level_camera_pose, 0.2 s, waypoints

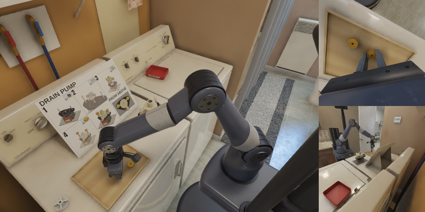R -166 725 370, -1 100 0, 11 0 -99, 25. Camera 757, 0 69 73, 100 0 0
R459681343499600500511500401025

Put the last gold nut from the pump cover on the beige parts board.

R459683342499600500511500401021
